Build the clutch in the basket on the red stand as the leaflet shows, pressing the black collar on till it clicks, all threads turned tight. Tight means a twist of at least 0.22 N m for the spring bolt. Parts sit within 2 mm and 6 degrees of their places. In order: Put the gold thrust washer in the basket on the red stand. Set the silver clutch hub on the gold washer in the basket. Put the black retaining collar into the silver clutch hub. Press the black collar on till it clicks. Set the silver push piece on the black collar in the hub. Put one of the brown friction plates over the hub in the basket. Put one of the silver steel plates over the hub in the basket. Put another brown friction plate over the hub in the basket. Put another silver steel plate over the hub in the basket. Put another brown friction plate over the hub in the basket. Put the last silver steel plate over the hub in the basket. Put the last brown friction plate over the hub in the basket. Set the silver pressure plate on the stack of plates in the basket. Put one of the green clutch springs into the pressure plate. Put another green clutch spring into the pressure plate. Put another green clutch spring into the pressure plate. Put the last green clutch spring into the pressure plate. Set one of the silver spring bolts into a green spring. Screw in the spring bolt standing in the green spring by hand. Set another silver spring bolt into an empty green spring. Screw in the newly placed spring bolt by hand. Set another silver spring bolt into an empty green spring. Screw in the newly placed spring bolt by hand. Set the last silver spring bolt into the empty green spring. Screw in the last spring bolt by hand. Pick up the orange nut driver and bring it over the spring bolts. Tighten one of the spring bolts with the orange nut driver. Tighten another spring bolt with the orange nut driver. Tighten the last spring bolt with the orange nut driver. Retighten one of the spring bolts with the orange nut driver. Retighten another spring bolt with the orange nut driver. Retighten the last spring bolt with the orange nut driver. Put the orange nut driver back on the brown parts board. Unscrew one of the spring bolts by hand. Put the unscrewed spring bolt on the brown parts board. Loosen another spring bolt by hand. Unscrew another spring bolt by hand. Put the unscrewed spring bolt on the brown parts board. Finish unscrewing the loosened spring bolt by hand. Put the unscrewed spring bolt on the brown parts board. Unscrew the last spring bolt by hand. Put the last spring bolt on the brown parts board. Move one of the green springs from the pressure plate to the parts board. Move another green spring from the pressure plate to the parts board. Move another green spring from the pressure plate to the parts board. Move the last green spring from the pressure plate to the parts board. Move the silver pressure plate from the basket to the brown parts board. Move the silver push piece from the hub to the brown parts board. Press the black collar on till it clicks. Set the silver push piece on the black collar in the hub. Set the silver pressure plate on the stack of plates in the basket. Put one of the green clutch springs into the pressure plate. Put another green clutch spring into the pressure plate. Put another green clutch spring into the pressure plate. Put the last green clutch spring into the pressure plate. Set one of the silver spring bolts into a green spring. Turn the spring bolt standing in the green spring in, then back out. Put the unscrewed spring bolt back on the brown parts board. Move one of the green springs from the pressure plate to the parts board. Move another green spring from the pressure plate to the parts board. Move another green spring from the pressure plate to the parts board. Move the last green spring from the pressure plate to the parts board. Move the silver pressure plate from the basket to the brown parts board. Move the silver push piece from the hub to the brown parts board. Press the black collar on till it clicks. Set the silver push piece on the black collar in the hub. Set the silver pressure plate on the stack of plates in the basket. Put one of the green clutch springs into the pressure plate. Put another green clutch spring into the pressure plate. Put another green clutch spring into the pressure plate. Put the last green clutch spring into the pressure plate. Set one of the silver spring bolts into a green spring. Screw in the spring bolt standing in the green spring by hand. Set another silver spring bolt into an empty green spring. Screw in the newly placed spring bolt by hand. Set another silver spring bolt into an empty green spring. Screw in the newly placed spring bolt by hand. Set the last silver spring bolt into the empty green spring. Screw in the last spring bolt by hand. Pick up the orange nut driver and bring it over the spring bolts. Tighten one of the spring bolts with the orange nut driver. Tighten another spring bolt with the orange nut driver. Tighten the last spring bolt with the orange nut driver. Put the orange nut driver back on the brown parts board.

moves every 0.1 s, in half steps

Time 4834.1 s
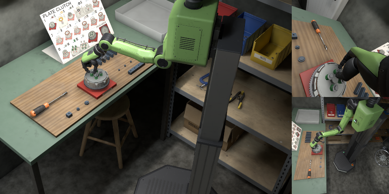C543 R444831656508599509402506517005t515532624i516560626m506544572r490540563e535788633

Rt500505499m500500497r500501498
Rt500504499m500500497r500501498
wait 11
Rt500501499i500499499m500500501r500500501
Rt500496500i500504500m500500503r500500502
Rt498496500i501505500r500500503
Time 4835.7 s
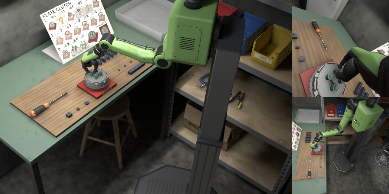C543 R444831656508599509402506517008t515530624i516562625m506544571r490541563e535788633

Rt494498500i506503500m500500503r500500503
Rt489502500i510498500
Rt488506500i511494500m500501502r500500502
Rt492507500i507493500m500501502r500500502
Rt499507500i502494500
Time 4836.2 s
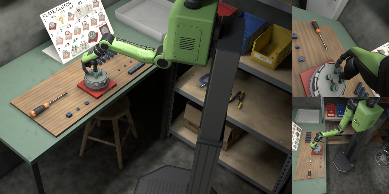C543 R444831656508599509402506517003t503534625i529558625m506545575r490541566e535788633

Rt502507499i497494499
Rt505506500i496493499m500500501r500500501
Rt505503500i496496499
Rm500500501
Rt504502500
Rt505501500i498497499
Ri497497499
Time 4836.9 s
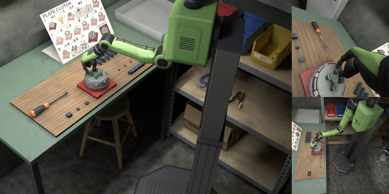C543 R444831656508599509402506517000t505537624i525555626m506545576r490541567e535788633

Rt506501499m500500501r500500501
Rt506501499i496497498
Rt506501499i497497498
Rt506502500
Rt502497501i500502500
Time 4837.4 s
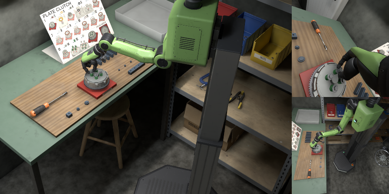C543 R444831656508599509402506517001t508536624i521558626m506545577r490541568e535788633

Rt500494501i502504500
Rt499494501i502504500
Rt497497500i503502500
Rt495501500i504499500
Rt494504500i506496500
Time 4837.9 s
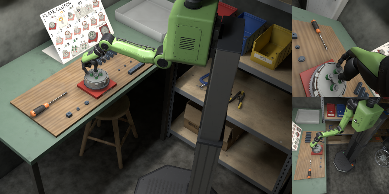C543 R444831656508599509402506517007t504531625i526561626m506545577r490541568e535788633

Rt495504500i505496500
Rt498505499i501495499
Rt501506499i497494499
Rt504507499i495493499
Rt506504500
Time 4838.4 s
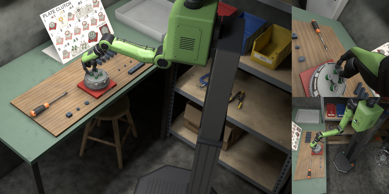C543 R444831656508599509402506517000t504538624i527555626m506545577r490541568e535788633

Ri497496499
Ri498497499
Rt504502500
hold
Ri498497499
Rt504501500
hold
Rt505501500i498497498
Rt501498500i500500499
Rt499496500i502502499
